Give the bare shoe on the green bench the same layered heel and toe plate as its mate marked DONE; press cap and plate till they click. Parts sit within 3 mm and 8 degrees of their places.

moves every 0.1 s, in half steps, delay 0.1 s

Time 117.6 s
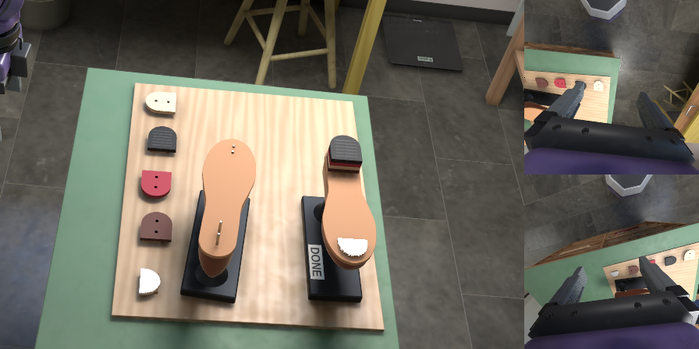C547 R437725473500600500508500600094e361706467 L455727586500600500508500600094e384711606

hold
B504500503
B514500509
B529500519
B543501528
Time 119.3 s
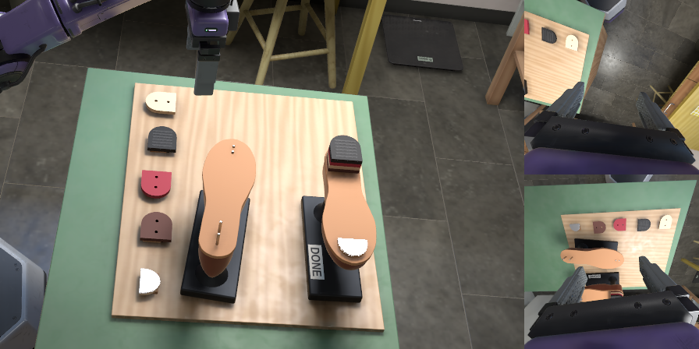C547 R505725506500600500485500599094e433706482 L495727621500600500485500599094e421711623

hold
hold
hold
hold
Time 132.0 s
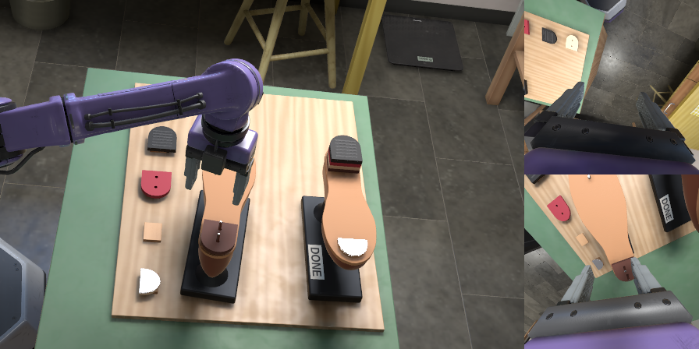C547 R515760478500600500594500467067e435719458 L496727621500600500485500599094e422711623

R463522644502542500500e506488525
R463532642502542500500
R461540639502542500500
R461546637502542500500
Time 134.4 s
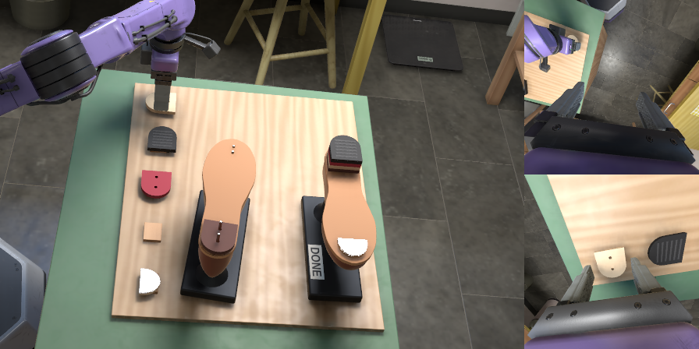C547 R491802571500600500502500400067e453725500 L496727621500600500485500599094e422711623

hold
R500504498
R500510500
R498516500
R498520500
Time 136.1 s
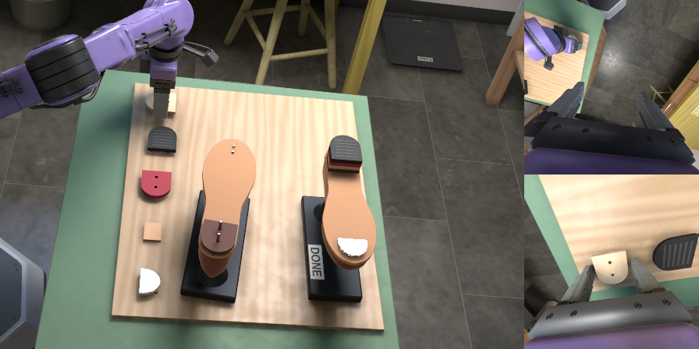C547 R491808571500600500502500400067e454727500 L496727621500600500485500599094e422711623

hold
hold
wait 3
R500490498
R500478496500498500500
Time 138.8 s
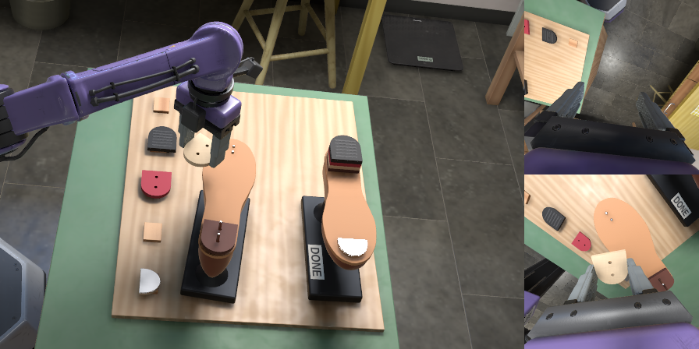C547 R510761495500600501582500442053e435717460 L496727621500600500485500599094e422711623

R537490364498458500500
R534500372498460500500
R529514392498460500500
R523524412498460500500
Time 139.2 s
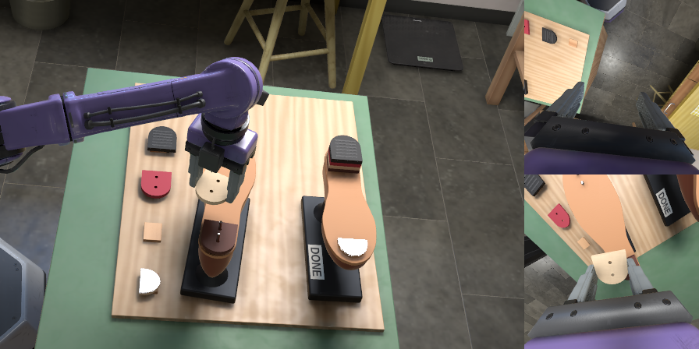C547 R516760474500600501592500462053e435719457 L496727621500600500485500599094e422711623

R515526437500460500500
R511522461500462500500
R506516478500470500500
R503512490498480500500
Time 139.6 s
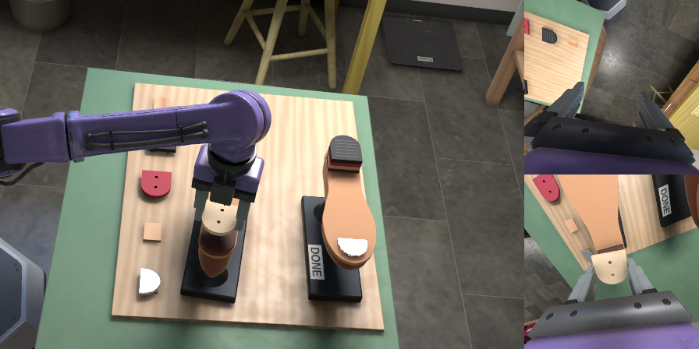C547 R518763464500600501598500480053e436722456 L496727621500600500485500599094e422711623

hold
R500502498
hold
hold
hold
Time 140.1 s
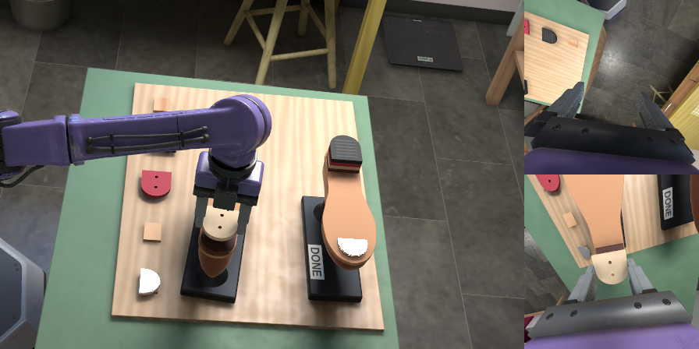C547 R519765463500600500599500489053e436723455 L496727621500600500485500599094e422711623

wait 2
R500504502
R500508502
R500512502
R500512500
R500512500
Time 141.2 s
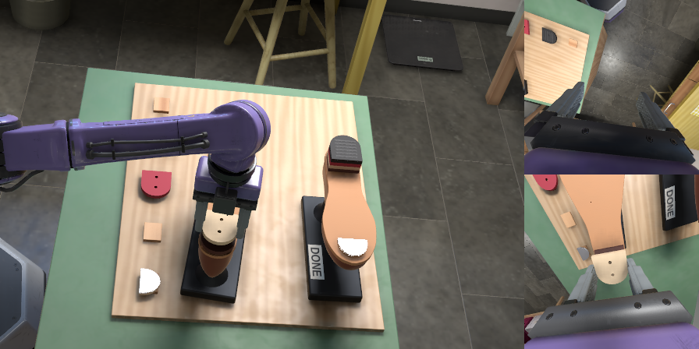C547 R519768463500600500599500489053e436724454 L496727621500600500485500599094e422711623

R500504500
hold
hold
R500504500
R500510500
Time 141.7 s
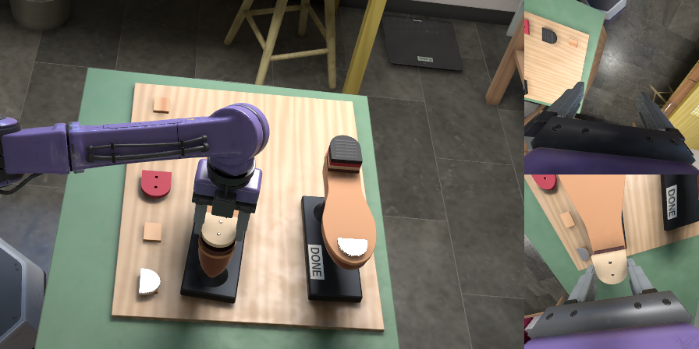C547 R519769463500600500599500489053e436725453 L496727621500600500485500599094e422711623

R500516500
R500518500
R500514502
R500510502502500500514
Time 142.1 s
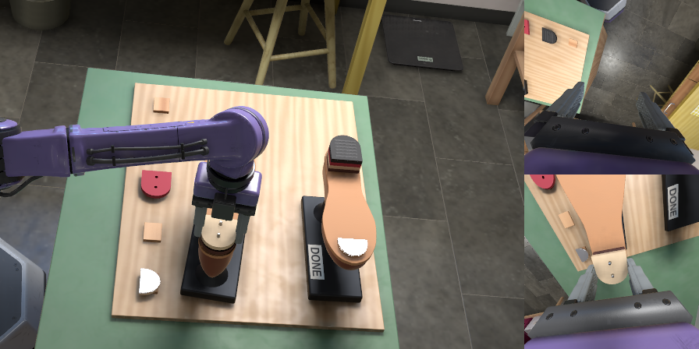C547 R519771463500600500599500489053e436725453 L496727621500600500485500599094e422711623

hold
hold
hold
hold
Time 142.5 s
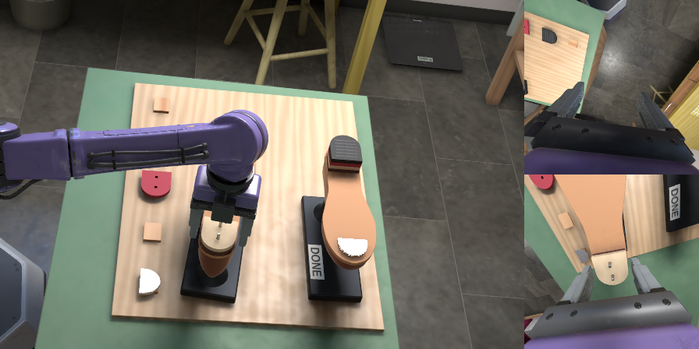C547 R519772463500600500599500489067e436726452 L496727621500600500485500599094e422711623

hold
R498490500
R498478500
R498454504498498498500
R493434511
R486414529500496500500
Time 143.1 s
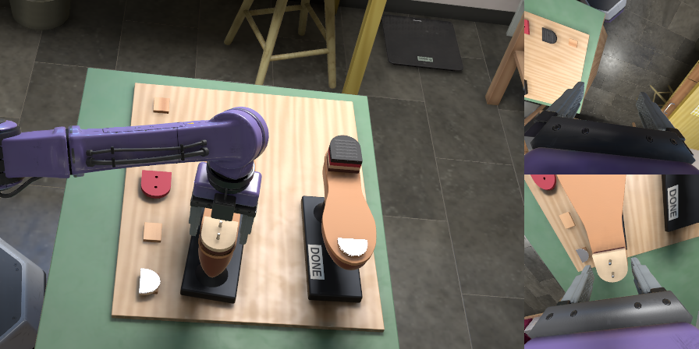C547 R519770463500600500599500489067e436725453 L496727621500600500485500599094e422711623

R476404548500496500500
R462412575
R450430596500496500500
R441460614500496500500e469464514
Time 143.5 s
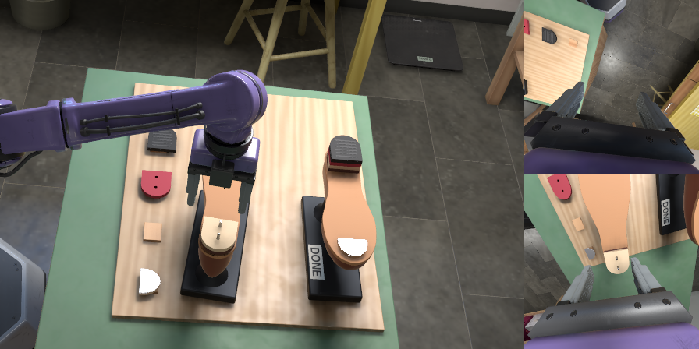C547 R516756469500600500600500491067e434719457 L496727621500600500485500599094e422711623

R438490622500496500500
R438520622500496502500
R441542618500496502500
R443564610502496502500
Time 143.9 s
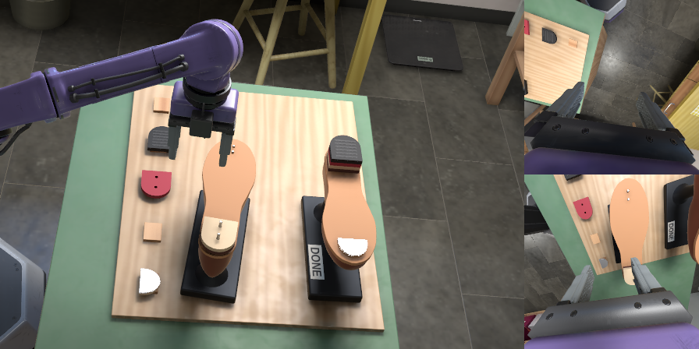C547 R507752487501600500600499493067e430715459 L496727621500600500485500599094e422711623

R448582602502496500500
R453598593502496500500
R460608581502496500500
R464620569502496500500
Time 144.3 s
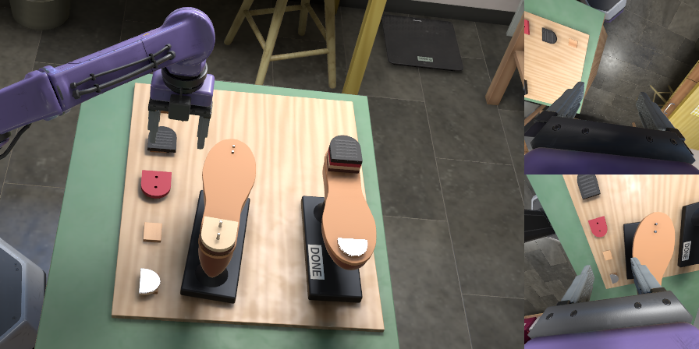C547 R499763504500600499600500495067e430716457 L496727621500600500485500599094e422712623

R471626558502496500500
R476630544502496500500
R481626533502496500500
R488612521502496500500
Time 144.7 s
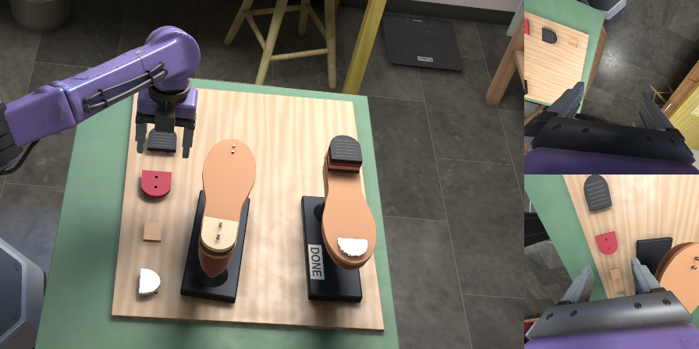C547 R494782514500600499600500497067e434721455 L496727621500600500485500599094e422711623

R493594513502496500500
R495568508502496500500
R498548504
R498528502500496500500
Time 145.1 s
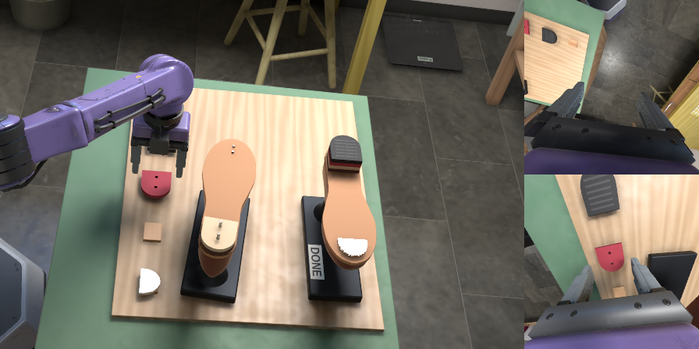C547 R492798517500600500600500499067e439726455 L496727621500600500485500599094e422711623

R500516500500496500500
R500508500
R500504500
hold
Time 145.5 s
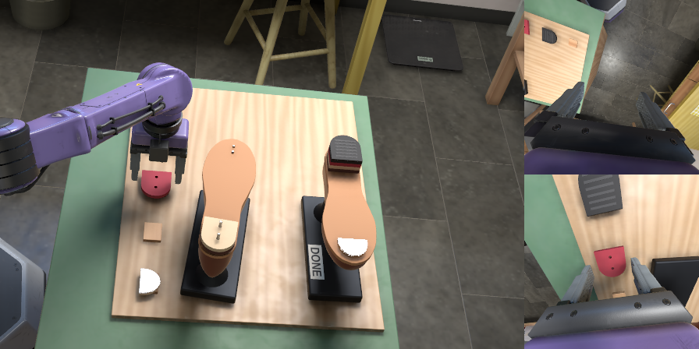C547 R492802517500600500600500501067e440728455 L496727621500600500485500599094e422711623

hold
hold
R498506500
R500512500
R500518500
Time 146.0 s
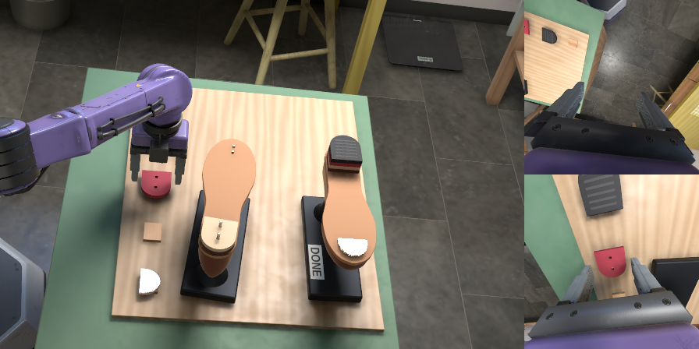C547 R492803517500600500600500502067e440728454 L496727621500600500485500599094e422711623

R500520500
R500520500
R500518500
R500516500
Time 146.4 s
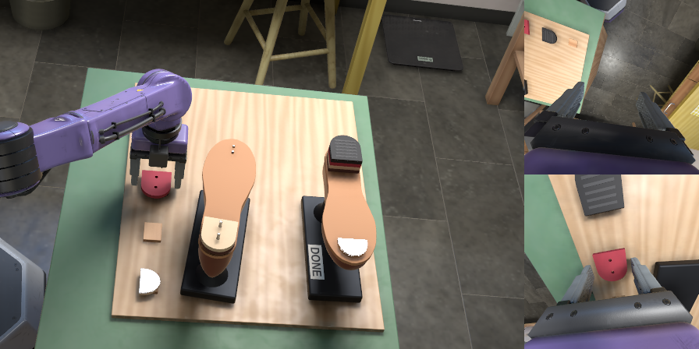C547 R492805517500600500600500502067e440729454 L496727621500600500485500599094e422711623

hold
R500506500
hold
hold
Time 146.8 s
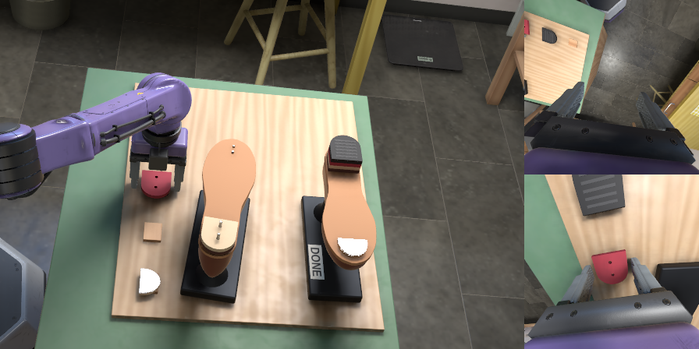C547 R492808517500600500600500502067e441729454 L496727621500600500485500599094e422711623

R500500500500498500474
hold
hold
hold
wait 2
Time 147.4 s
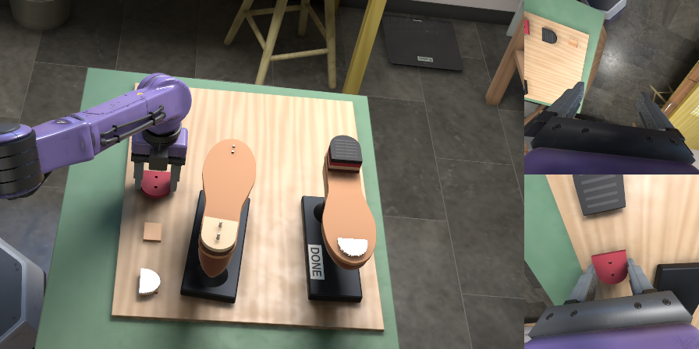C547 R492808517500600500600500503053e441730454 L496727621500600500485500599094e422711623

R500490500
R500478500
R500454498500502500500
R500432496500504500500
R503408490
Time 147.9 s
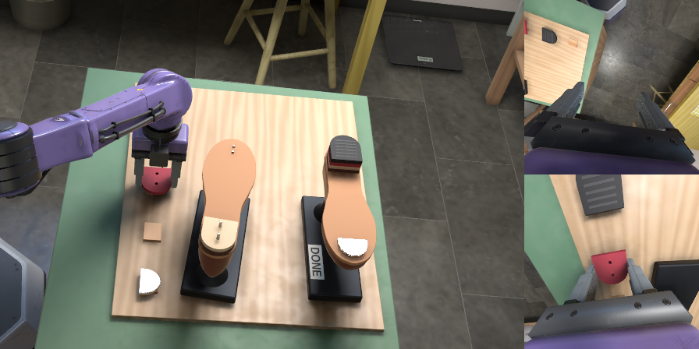C547 R492804517500600500600500502053e440729454 L496727621500600500485500599094e422711623

R507390483500504500500e468460501
R514380471500504500500
R519380461500504500500
R526386448500504500500
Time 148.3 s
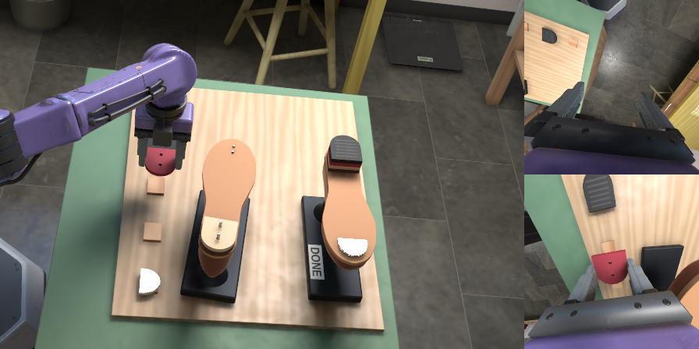C547 R494787514500600500600500500053e436723454 L496727621500600500485500599094e422711623

R531394434500506500500
R539408419
R545420409498504500500
R550436400498504500500
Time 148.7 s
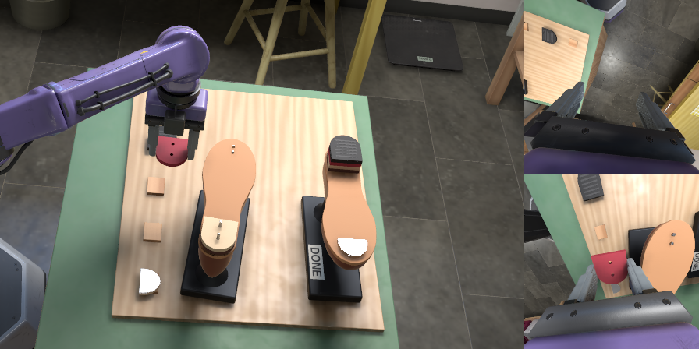C547 R499770503500600501600500497053e431719454 L496727621500600500485500599094e422711623

R553448394498504500500
R555462390498506500500
R557474386
R557488384498504500500
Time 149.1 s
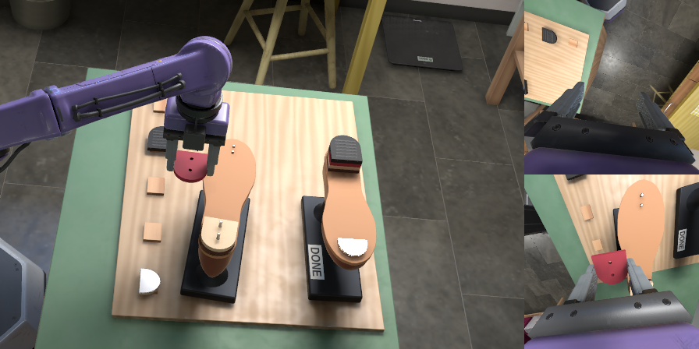C547 R507762487500600501600500495053e430718454 L496727621500600500485500599094e421711623

R557498388498504500500
R550510400498504500500
R541516415498506500500
R529518440
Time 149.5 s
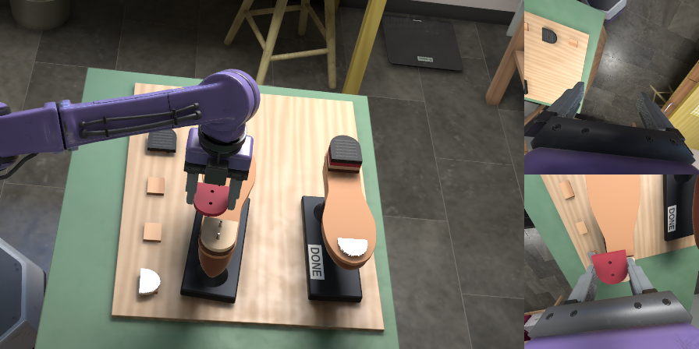C547 R514761471500600500600500493053e433720455 L496727621500600500485500599094e421711623

R519516459500504498500
R512512479500504498500
R505508488500504500500
R502506496
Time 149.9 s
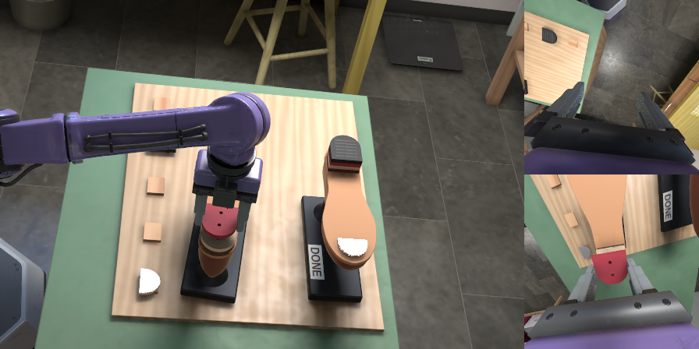C547 R518764463500600500600500490053e436722455 L496727621500600500485500599094e421711623

hold
hold
hold
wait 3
R500504500
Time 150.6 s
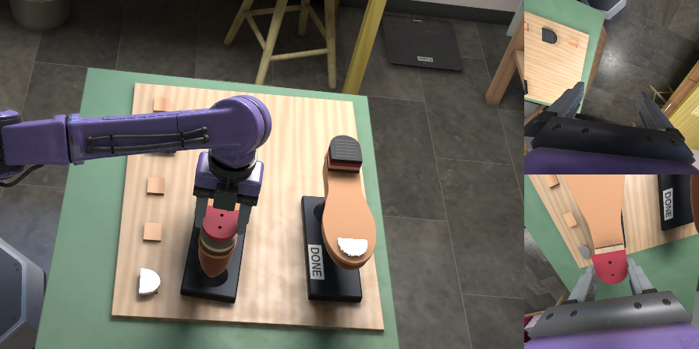C547 R519765463500600500599500489053e436723455 L496727621500600500485500599094e422711623

R500508502500502500500
R500510502
R500512502
R500512500
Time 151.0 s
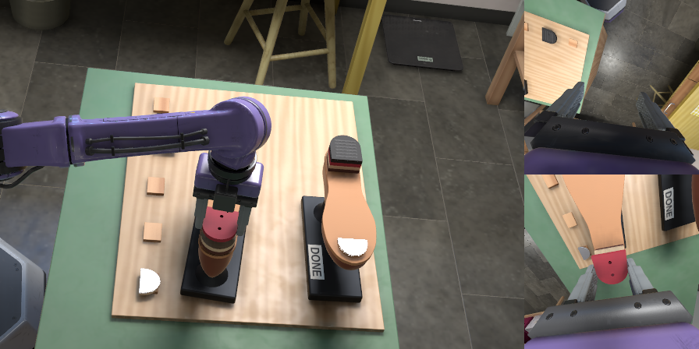C547 R519766463500600500599500489053e436723455 L496727621500600500485500599094e422711623

R500512500
R498512500
R498512500
hold
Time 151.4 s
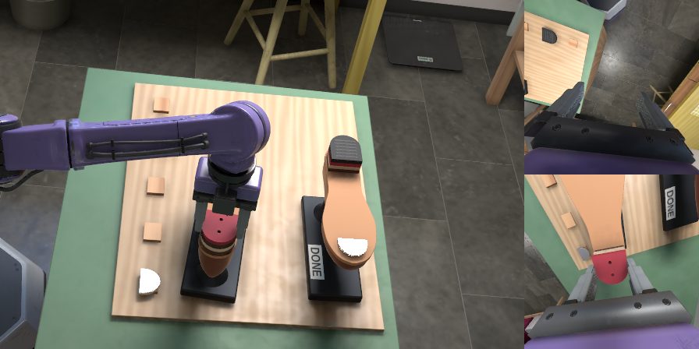C547 R519768463500600500599500488053e436724454 L496727621500600500485500599094e422711623

R500504500
hold
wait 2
R500504500
R500506500
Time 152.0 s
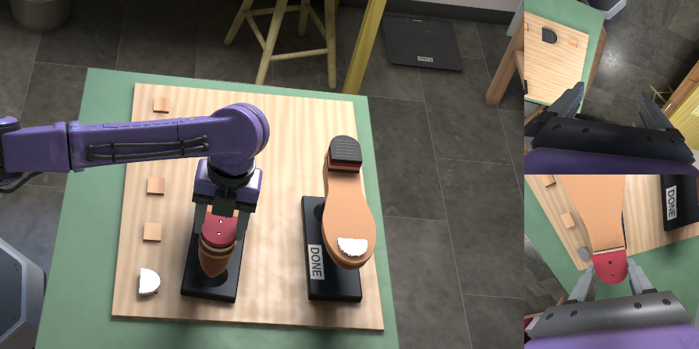C547 R519769463500600500599500488053e436724454 L496727621500600500485500599094e422711623

R500508500
R500508500500500500514
hold
hold
